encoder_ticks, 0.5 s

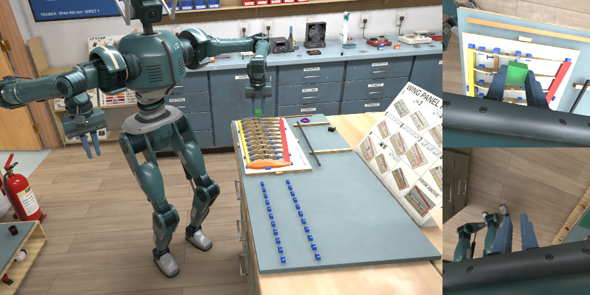R joints 68 92 -56 114 -84 100 32, 340 -442 195, 1 0 -100, -16 -99 -1, 14. L joints 84 65 -91 121 -95 92 10, 368 282 93, -6 9 -99, 72 70 1, 29. Torso joints 422. Base. Camera 1190 -706 637, -64 59 -49, 70 71 -6
2823,3098,1409,3350,1089,3184,2416,14,3006,2788,1015,3424,967,3098,2164,29,422,0,0,2048

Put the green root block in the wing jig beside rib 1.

2823,3099,1409,3350,1089,3183,2416,14,2985,2768,1007,3435,959,3086,2246,0,422,0,0,2048
